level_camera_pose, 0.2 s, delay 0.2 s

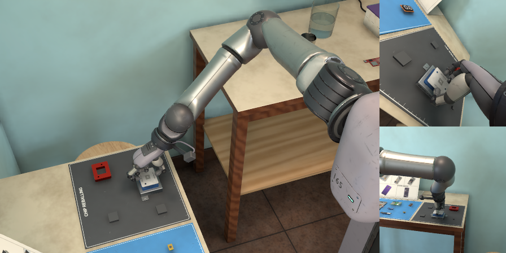R -117 982 810, 1 100 1, -95 1 -32, 24, tips 13 14 91, 13 64 91, 6 37 58, -8 35 51. Base. Camera 1009, -1 70 71, 100 1 0
R471745453501600501405501468024t500500500i500500500m500500500r500500500 B500500500

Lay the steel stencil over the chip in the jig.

R471747452501600500405501468021t500501499i500498500
